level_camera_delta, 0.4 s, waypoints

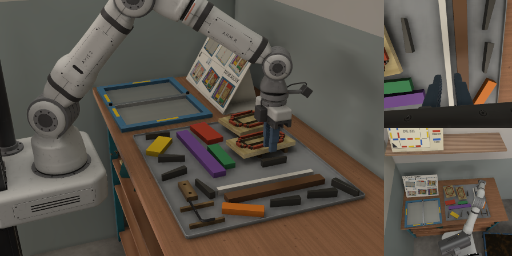R 203 563 1073, -1 100 0, 32 1 -95, 20. Base. Camera 692, 0 43 90, 100 1 0

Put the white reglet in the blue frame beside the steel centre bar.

R498598502500500500500
